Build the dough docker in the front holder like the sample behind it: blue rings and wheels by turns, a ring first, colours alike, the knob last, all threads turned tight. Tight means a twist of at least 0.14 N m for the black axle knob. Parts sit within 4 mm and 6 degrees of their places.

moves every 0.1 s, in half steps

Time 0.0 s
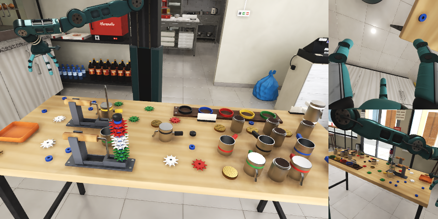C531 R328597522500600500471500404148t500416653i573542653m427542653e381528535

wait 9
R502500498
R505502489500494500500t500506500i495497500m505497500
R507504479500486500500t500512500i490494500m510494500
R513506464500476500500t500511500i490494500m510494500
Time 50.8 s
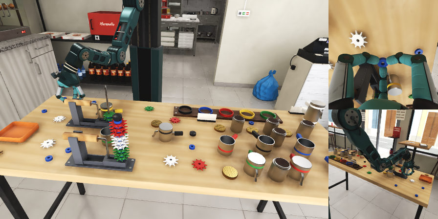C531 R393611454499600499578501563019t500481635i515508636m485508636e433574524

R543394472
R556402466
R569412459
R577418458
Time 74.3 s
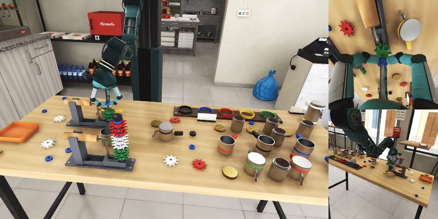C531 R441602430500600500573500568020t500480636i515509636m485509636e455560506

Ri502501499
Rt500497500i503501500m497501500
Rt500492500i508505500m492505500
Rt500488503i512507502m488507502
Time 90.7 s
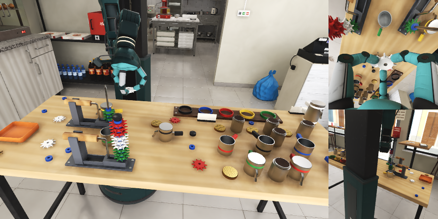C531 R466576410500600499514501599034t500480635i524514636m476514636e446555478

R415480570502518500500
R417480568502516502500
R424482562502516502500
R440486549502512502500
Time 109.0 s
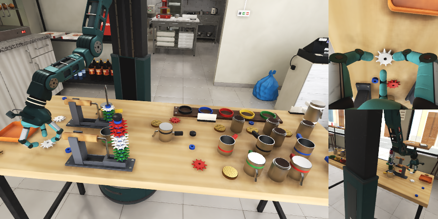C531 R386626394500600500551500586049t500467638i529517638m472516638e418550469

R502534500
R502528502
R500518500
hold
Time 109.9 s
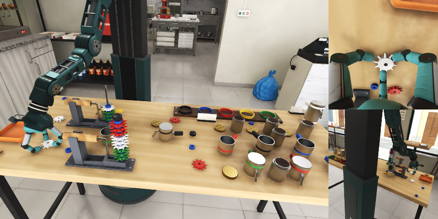C531 R387631394500600500551500586044t500470637i527515637m474515637e417549466

Ri495497499m505497499
Rt500502500
R500502500t500507500i499500500m501500500
Rt500505500
hold
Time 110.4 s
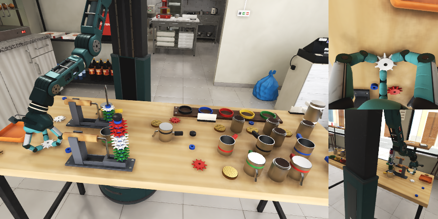C531 R387631394500600500551500586038t500476637i526515637m475515637e417549466

Rt500503500
hold
hold
Rt500502500
Rt500502500
Rt500503500
hold
hold
Rt500503499
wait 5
Rt500499499i498499499m502499499
Rt500501497i495497497m505497497
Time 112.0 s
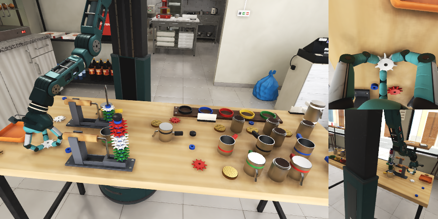C531 R386631394500600500551500586036t500480637i526515637m474515637e417549466

Rt500503497i492496496m508496496
Rt500504497i492495496m508495496
hold
hold
R500488500
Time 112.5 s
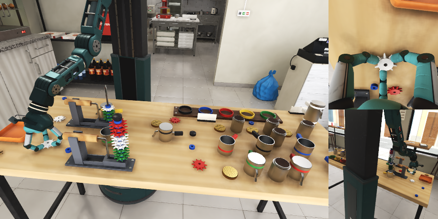C531 R387631394500600500551500586033t500481635i524514636m476514636e417549466

R502472502
R513448506t500502499i496497498m504497498
R527428513500498500500
R543416523
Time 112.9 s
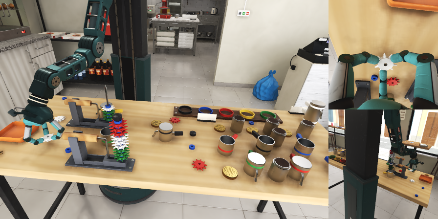C531 R389622395500600500550500586033t500481636i524514636m476514636e420552472

R554414531500498500500
R561418536
R566420537502498500500
R568422537502498500500
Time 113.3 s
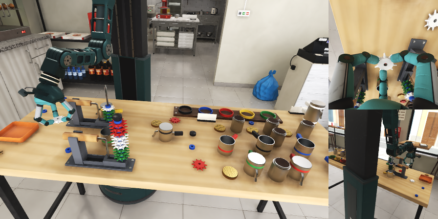C531 R401605402499600499549501587033t500481636i524514636m476514636e426556481

R570424536
R572428538502498500500
R572428540502496500500
R571426542502494500500
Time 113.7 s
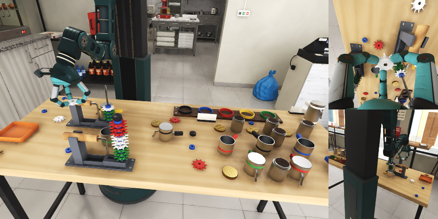C531 R415589410499600499548501588033t500481636i524514636m476514636e430558486

R571428544502494498500
R573432546502492498500
R574440548502490500500
R576454549502490500500
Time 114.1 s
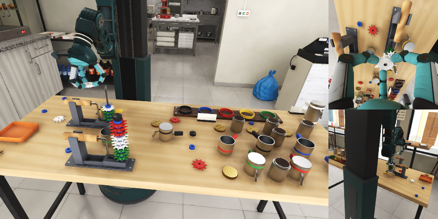C531 R430576420499600499543501590033t500481636i524514636m476514636e434559488

R576470547502490500500
R564484539502492500500
R545492526502494500500
R523498512
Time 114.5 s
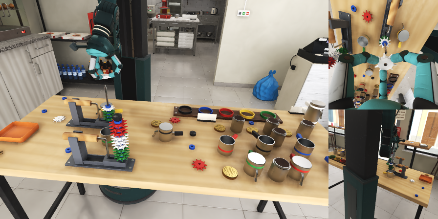C531 R443571428499600499537501593033t500481636i524514636m476514636e437559491

R507500503
hold
hold
R500500500500500498500
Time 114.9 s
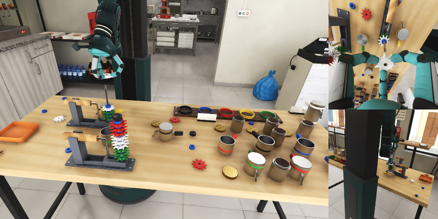C531 R443571428499600500537500593033t500481636i524514636m476514636e437559491

R498502500
R490514500
R484528499
R484538499
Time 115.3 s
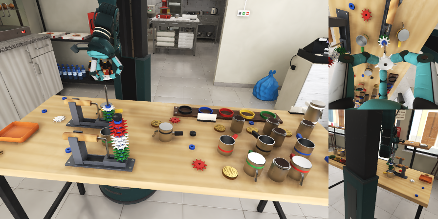C531 R442574428500600500537500593033t500481636i524514636m476514636e436560493

R492540499
R496536501
R500530500
R500530500
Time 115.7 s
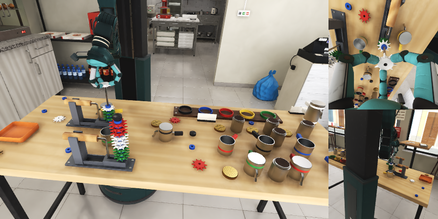C531 R441581428500600500537500593033t500481636i524514636m476514636e435560498

R500538500
R500552500
R500564500
R500568500
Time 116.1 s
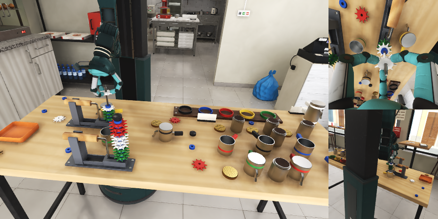C531 R441591428500600500537500593033t500481636i524514636m476514636e433561503

R500562500
R500548500
R500530500
R500514500
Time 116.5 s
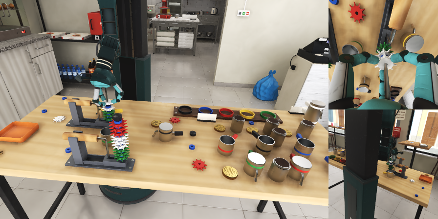C531 R441602428500600500537500593033t500481636i524514636m476514636e433561506

hold
hold
hold
Rt500500499i497498499m503498499
Rt500494501i501500500m499500500
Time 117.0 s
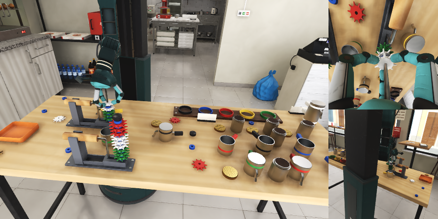C531 R441602428500600500537500593033t500480635i524514636m476514636e433561507

R500498500t500488502i504502501m496502501
R500494500t500487503i505503502m495503502
R500480500i505503502m495503502
R500462500
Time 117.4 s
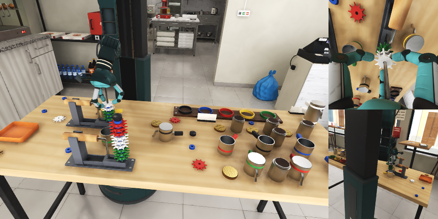C531 R441600428500600500537500593048t500468638i528516638m472516638e433561506

R500434500t500499500
R500412500
R500404498
R497410496
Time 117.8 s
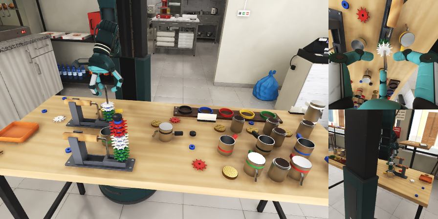C531 R441584428500600499537501593050t500467638i529517638m471517638e434561500

R487426486
R475448472
R457480451502498500500
R442510437
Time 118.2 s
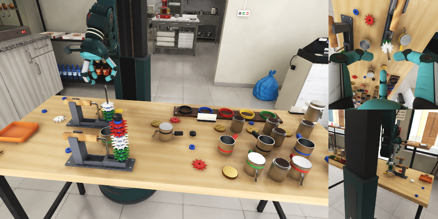C531 R436573423500600500537500593051t500467638i529517638m471517638e435559489

R439540432
R445562433
R452578436498502500500
R456584437
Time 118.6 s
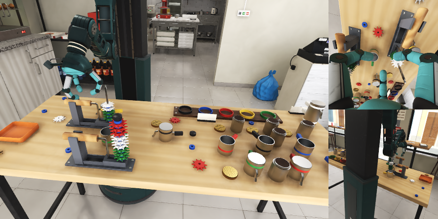C531 R424584409501600501537499593051t500467638i529517638m471517638e432557483

R460586438498502500500
R462588438498502502500
R462590438
R465592441
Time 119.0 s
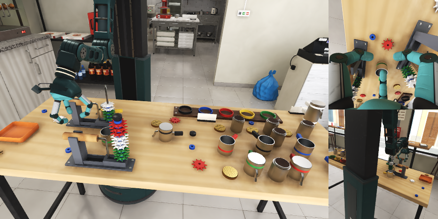C531 R416602396500600501538499593051t500467638i529517638m471517638e429555477

R471592450
R479590461
R488574476
R494554487496498501500
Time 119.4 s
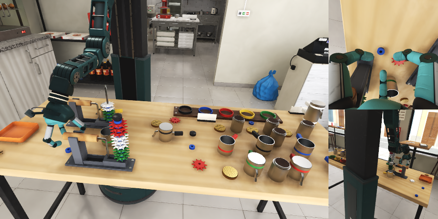C531 R411619388500600501538499593051t500467638i529517638m471517638e427551468

R499530496
hold
hold
hold
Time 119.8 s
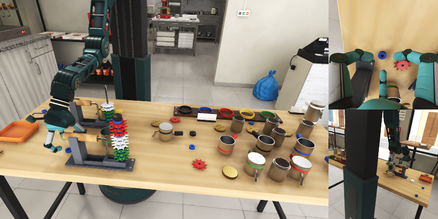C531 R411623387500600500537500593051t500467638i529517638m471517638e427551468

R500512498t500503498i497498498m503498498
R500522498502500500500t500505498i495497498m505497498
R500524498
R500518498i495497500m504497500
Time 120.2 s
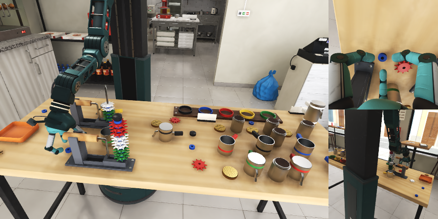C531 R411626387500600501537499593042t500471636i526515636m475515636e426550466

R500514500t500504500i496498500m504498500
R500512500t500500501i496498500m504498500
R500514500t500504500
R500514500t500501499i498499499m502499499
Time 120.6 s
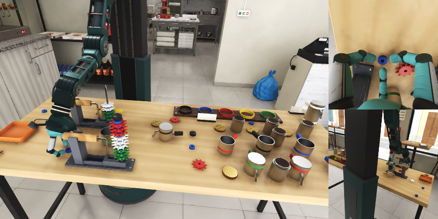C531 R411629387500600500537500593034t500473637i521512636m479512636e426549464

R500514500t500504498i496498498m504498498
R500512500t500499500i500500501m500500501
R500508500t500501500i498499499m502499499
Rt500501501i501501501m499501501
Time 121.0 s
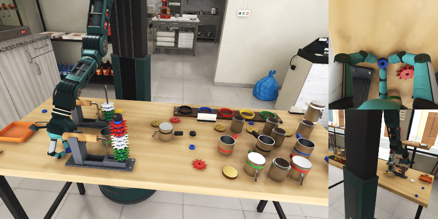C531 R411632387500600500537500593030t500475636i520511636m480511636e426548463

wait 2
Rt500502501i498499501m502499501
Rt500505500i496498500m504498500
hold
Rt500504500i496497500m504497500
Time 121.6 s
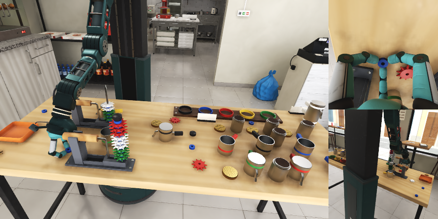C531 R411631387500600500537500593023t500480636i517510636m483510636e426548463

Rt500503500i496498500m504498500
Rt500499500i499500500m501500500
Rt500500499i498499498m502499498
Rt500502497i495497496m505497496
Rt500504497i494496496m506496496
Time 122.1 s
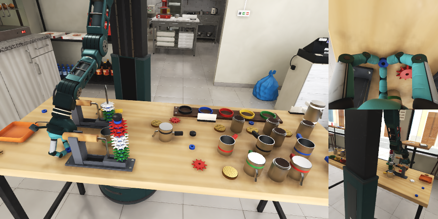C531 R411632387500600500537500593020t500481636i516509636m484509636e426548463

hold
hold
R500486500498500498500t500503499
R500470502
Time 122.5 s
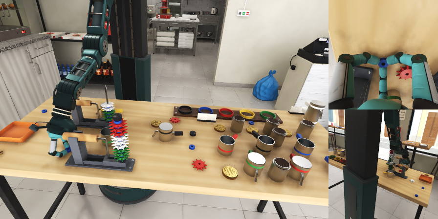C531 R411631387500600500537500593019t500482635i515509635m485509635e426549464

R506446509498500500500
R511424518
R522410531
R528406542502502500500
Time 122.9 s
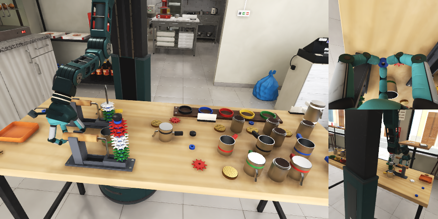C531 R413617390500600499537501593019t500482635i515509635m485509635e428553473

R535408549502502500500
R538410554502504500500
R539414558502504500500
R541418560502506500500
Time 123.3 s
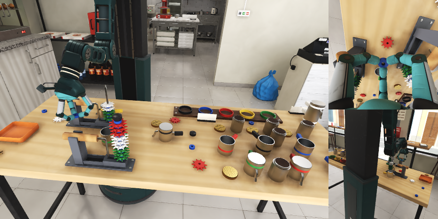C531 R421598401500600499539501592019t500482635i515509635m485509635e431557482

R543418559
R544420561502506500500
R544424563
R547432567502504500500
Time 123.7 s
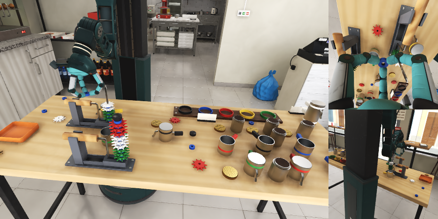C531 R429582414500600498542501591019t500482635i515509635m485509635e433558487

R549446568502504500500
R551460568
R544476555502502500500
R533488539502502500500
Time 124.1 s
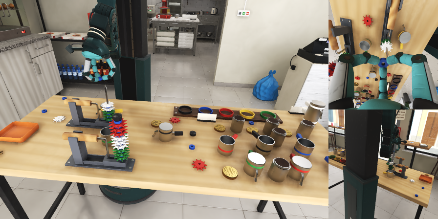C531 R439573427500600498544502590019t500482635i515509635m485509635e436559492

R518498519
R507500505
hold
hold
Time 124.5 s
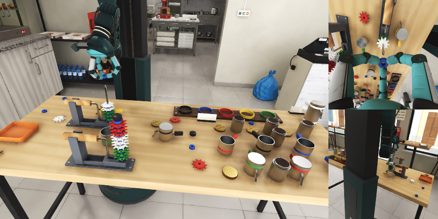C531 R441572430500600499545501589019t500482635i515509635m485509635e436560493

R498518500502500500500
R498536498504500499500
R498542498
R500536500
